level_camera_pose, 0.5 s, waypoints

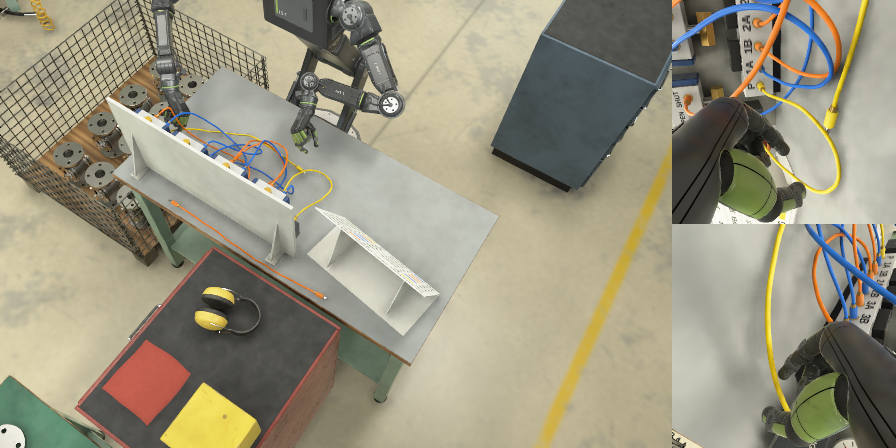R -550 1697 1321, -48 76 -44, 82 22 -52, 17, tips 15 24 124, 15 70 125, 7 43 74, -10 40 66, -22 39 60. L -39 1661 1215, 46 67 -58, 78 0 62, 17, tips 15 -24 124, 15 -70 125, 6 -44 74, -10 -40 66, -21 -39 59. Base. Camera 2550, 3 88 48, 100 -3 0
R362924580452576456582522448017t500500500i500500500m500500500r500500500l500500500 L490915554546567442578500562017t500500500i500500500m500500500r500500500l500500500 B500500500

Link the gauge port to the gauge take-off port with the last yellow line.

R377927574463575445583500445017 L484917553547567443577500564017
